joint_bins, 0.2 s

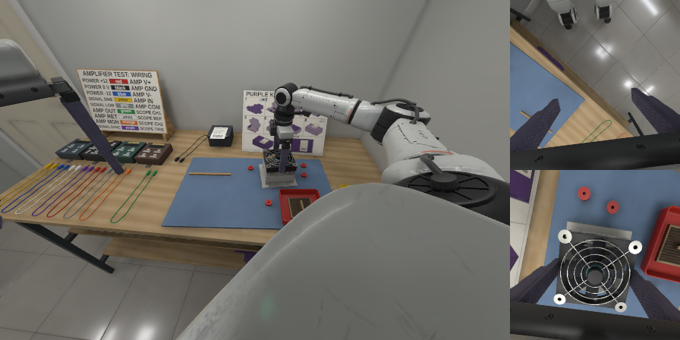R joints 57 76 -57 84 82 -91 -43, 433 -527 100, 0 0 -100, -75 66 0, 119. L joints 125 11 -98 77 124 -97 66, 441 15 363, 0 0 -100, 0 100 0, 128. Torso joints 395. Base. Head -47 43. Camera 127 -60 549, 50 -53 -68, -73 -69 0

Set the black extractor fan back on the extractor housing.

123 127 126 127 127 134 128 221 128 128 128 128 128 128 128 255 128 128 128 128 128 128
